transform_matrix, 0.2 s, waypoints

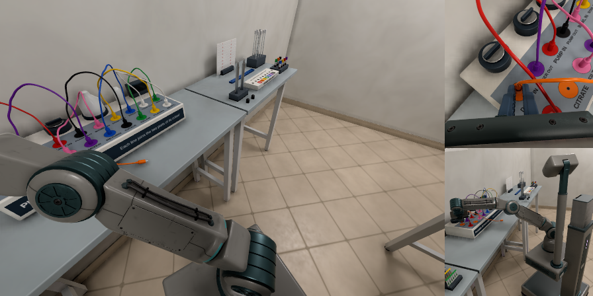R 543 483 123, 59 -27 -76, -43 -90 -1, 12. Base. Camera -4 110 452, 64 -35 -69, -49 -87 0
matrix: 0.685 -0.428 0.590 0.543 -0.334 -0.904 -0.267 0.483 0.648 -0.014 -0.762 0.123; gripper: 0.012
base: 0.000 0.000 0.000

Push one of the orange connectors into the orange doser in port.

matrix: 0.685 -0.428 0.590 0.546 -0.334 -0.904 -0.267 0.484 0.647 -0.014 -0.762 0.116; gripper: 0.000
